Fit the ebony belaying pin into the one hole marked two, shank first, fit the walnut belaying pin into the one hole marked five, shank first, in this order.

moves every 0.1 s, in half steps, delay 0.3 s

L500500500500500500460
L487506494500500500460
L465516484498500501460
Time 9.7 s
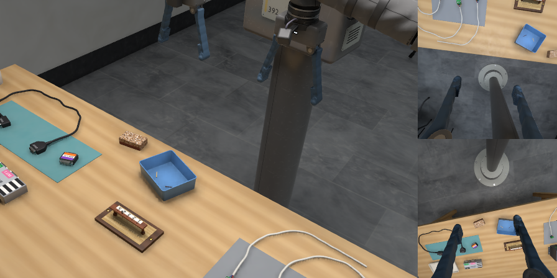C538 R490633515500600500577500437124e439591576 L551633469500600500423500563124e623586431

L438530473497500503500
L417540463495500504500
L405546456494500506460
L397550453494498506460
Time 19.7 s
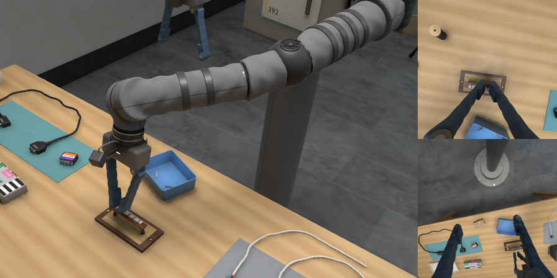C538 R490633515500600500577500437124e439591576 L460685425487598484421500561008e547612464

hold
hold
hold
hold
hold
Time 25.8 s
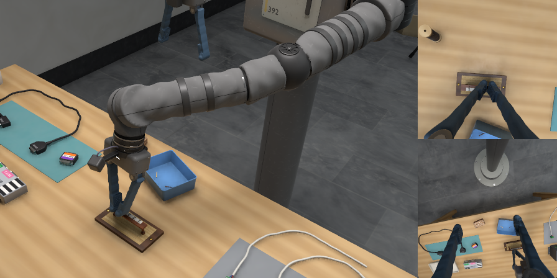C538 R490633515500600500577500437124e439591576 L459690426486598484425500567002e547614464

L500502500
L500504500
hold
L500504500
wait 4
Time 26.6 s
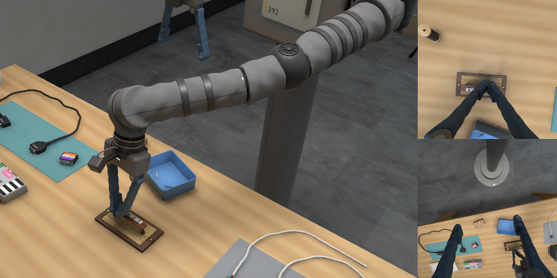C538 R490633515500600500577500437124e439591576 L459690426486598484425500567002e546614464

hold
L500502500
L500504500
L500506500
L500506500
L500506500
L500508500
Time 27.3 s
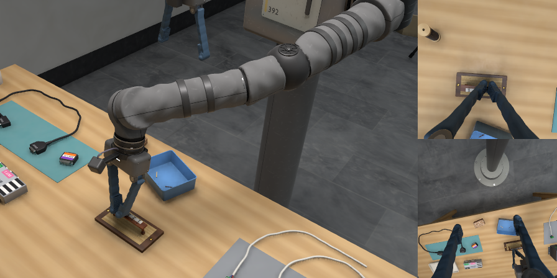C538 R490633515500600500577500437124e439591576 L459691426486598484425500567002e546615465

L500508500500500500497
hold
hold
hold
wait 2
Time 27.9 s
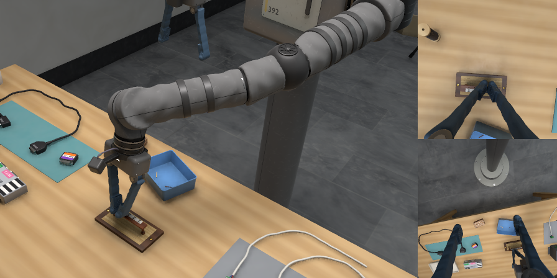C538 R490632515500600500577500437124e439591576 L459691426486598484425500567002e546615465

hold
L500500500
L500492500
L500490500
L500490500
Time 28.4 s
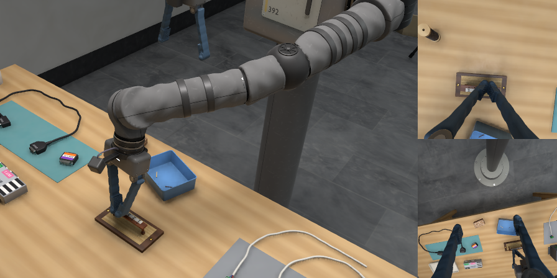C538 R490632515500600500577500437124e439591576 L459691426486598484425500567000e546615465

L500496500500500500506
hold
hold
hold
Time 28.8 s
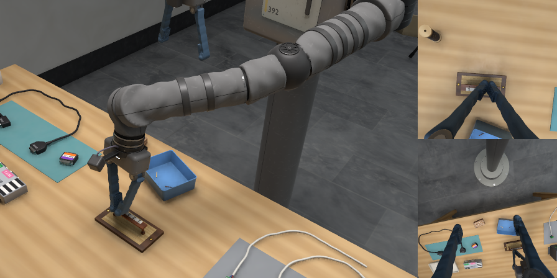C538 R490633515500600500577500437124e439591576 L459689426486598484425500567000e547614464

L500500500500500500507
hold
hold
hold
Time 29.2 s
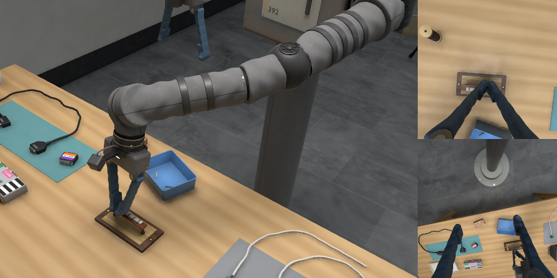C538 R490633515500600500577500437124e439591576 L459689426486598484425500567002e547614464

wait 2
L499500498500492500503
L501500497500484500503
L499500498500484500503
hold
L500500500500498500496
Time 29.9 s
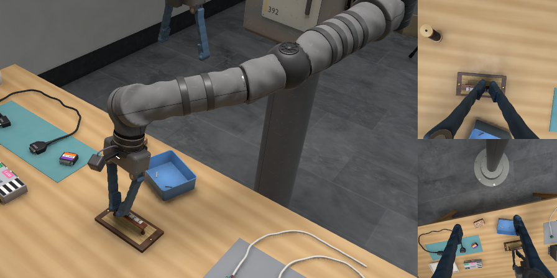C538 R490633515500600500577500437124e439591576 L459689426486598483424500565008e546614464

hold
hold
hold
hold
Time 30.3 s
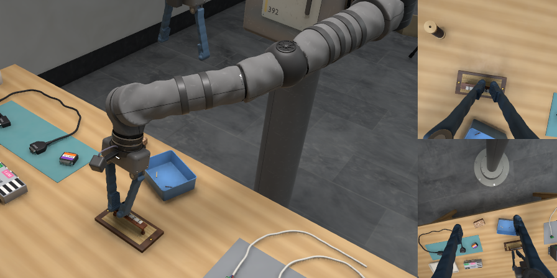C538 R490633515500600500577500437124e439591576 L459689426487598483420500560011e545614466

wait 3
L500502500
L500506500
L500508500
hold
L500504500
